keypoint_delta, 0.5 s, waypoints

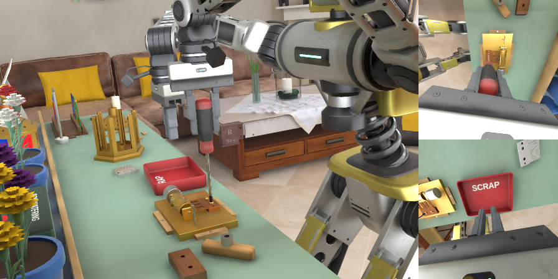R -110 271 1057, 0 100 0, -37 0 93, 13. L -26 210 846, 0 100 1, -99 0 -13, 29. Base. Camera 388, -2 27 96, 100 9 0

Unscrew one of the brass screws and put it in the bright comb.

R500500500493500498506500502 L508473485509500501489500499 B500500500
